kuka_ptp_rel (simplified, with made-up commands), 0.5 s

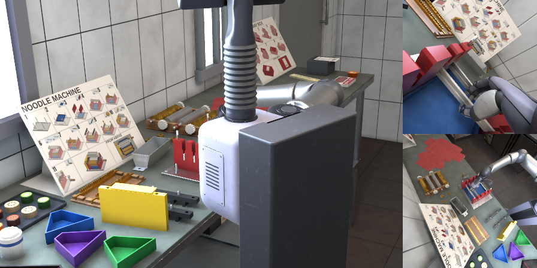R joints 99 76 71 94 -86 -42 -5, 536 -323 57, 1 0 -100, 93 35 1, 15, tips 12 25 104, 20 53 106, 5 52 105, -8 35 50. Torso joints 769. Base. Camera -725 722 714, 73 -59 -35, -63 -77 -3

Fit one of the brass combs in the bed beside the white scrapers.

PTP_REL {A1 6.11, A2 0.72, A3 2.29, A4 0.87, A5 1.26, A6 -8.12, A7 0.65}
GRIP(13.1)
SET_thumb({thumb_x 0.0, thumb_y 1.3, thumb_z -0.3})
SET_index({index_x 0.0, index_y -0.4, index_z -1.1})
SET_middle({middle_x 0.0, middle_y 1.2, middle_z 0.0})
SET_ring({ring_x 0.0, ring_y -1.3, ring_z 4.8})
